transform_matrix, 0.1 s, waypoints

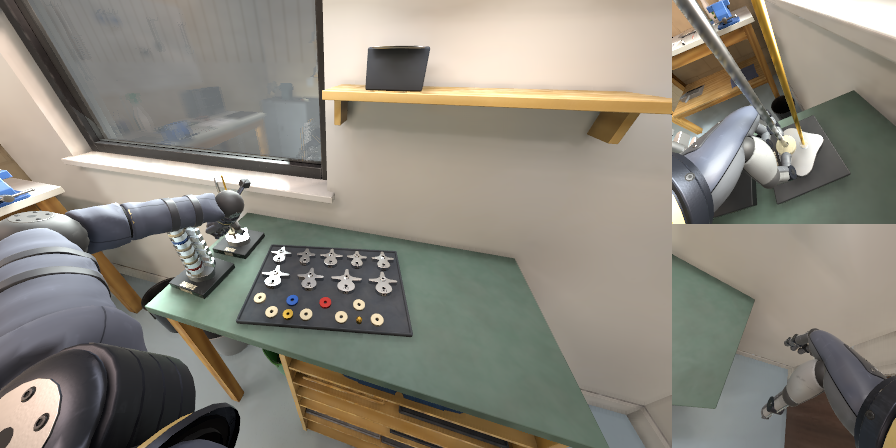R 514 -359 279, 0 0 -100, 100 0 0, 96, tips 15 -12 123, 21 106 124, 4 106 125, -13 107 122, -28 104 102. L 471 662 68, 34 8 -94, 26 -97 1, 15, tips 16 -26 107, 17 -67 109, 6 -45 63, -10 -43 56, -22 -42 51. Base. Head 30 36. Camera 125 44 555, 70 41 -59, 51 -86 0
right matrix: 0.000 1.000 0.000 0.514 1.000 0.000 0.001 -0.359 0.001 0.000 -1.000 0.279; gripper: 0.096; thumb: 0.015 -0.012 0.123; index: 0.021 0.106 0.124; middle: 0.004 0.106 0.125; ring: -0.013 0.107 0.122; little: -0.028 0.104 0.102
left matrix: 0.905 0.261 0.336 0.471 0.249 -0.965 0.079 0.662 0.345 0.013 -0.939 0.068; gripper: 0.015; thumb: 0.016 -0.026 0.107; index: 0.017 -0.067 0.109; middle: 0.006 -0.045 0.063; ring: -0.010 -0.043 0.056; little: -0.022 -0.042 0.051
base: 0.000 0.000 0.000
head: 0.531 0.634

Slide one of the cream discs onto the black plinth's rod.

right matrix: 0.000 1.000 -0.001 0.516 1.000 0.000 0.001 -0.360 0.001 -0.001 -1.000 0.279
left matrix: 0.906 0.261 0.334 0.471 0.250 -0.965 0.078 0.662 0.342 0.012 -0.939 0.047; gripper: 0.001; thumb: 0.017 -0.031 0.105; index: 0.018 -0.060 0.106; little: -0.021 -0.041 0.053
base: 0.000 0.000 0.001
head: 0.516 0.630
